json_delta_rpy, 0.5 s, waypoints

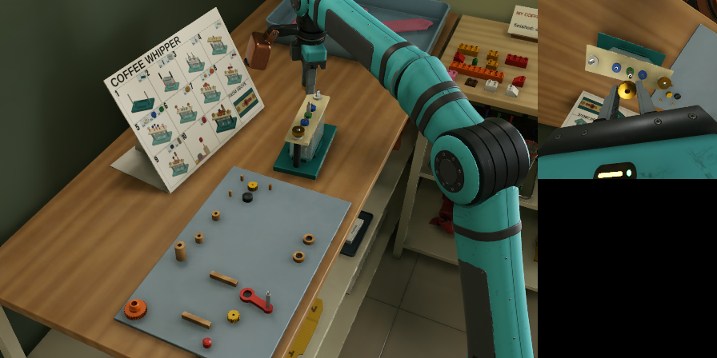R 482 -695 194, 0 1 -100, -29 96 0, 29. Camera 458 527 980, 7 -74 -67, -100 -10 1

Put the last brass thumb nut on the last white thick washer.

{"arm": {"position": {"x": -20.2, "y": -68.1, "z": -1.2}, "rotation": {"roll": -0.1, "pitch": 0.0, "yaw": 17.6}, "grip": 0.00}}
